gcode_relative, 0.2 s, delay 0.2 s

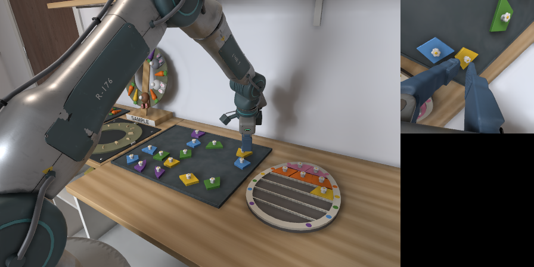R 549 483 55, 13 32 -94, 35 87 34, 17. Base. Camera 227 -283 496, 19 88 -43, 97 -24 -7

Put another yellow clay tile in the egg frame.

G91 G1 X-0.5 Y1.1 Z-0.5
